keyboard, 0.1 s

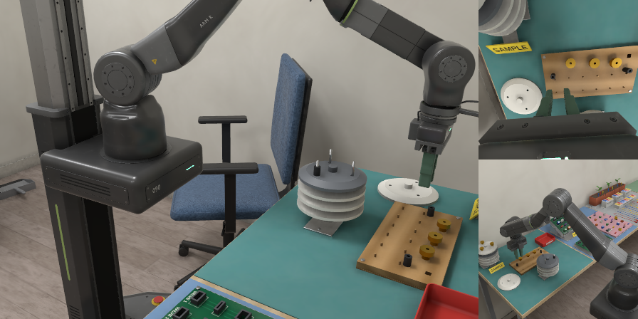R 372 379 804, -1 100 0, -53 0 -85, 22. Base. Camera 480, 0 39 92, 100 0 0

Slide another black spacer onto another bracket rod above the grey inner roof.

> d5 f14 w1
